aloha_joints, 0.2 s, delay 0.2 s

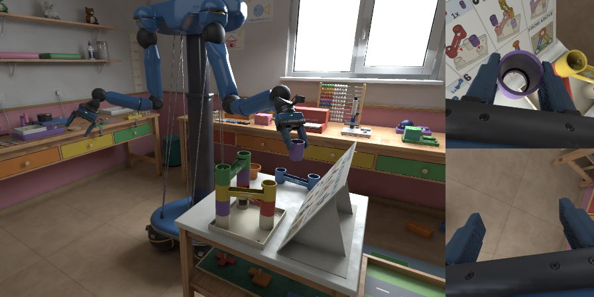R joints 30 -9 117 0 -71 115, 453 -430 204, 53 -31 -79, 42 -72 56, 94. L joints 62 20 91 17 -67 156, 428 728 273, 56 46 -69, 62 -79 -2, 49. Torso joints 735. Base. Camera 1300 874 543, -85 -42 -32, -45 89 0
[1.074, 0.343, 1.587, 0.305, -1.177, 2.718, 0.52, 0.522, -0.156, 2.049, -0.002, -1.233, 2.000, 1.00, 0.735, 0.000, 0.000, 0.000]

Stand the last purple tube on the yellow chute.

[0.882, 0.396, 1.476, 0.250, -1.056, 2.816, 0.41, 0.522, -0.156, 2.050, -0.001, -1.234, 2.000, 1.00, 0.735, 0.000, 0.000, 0.000]
